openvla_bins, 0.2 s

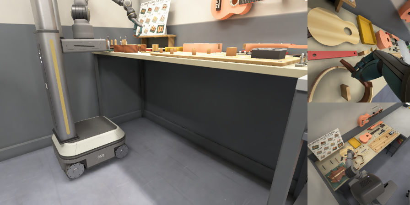R -128 -503 1349, -22 94 27, 94 28 -18, 4, tips 13 31 105, 17 47 106, 3 47 105. Base. Camera 877, -1 -95 -32

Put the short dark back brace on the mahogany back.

102 116 154 127 156 124 0 128 128 128 128 128 128 128 128 128 128 128 128
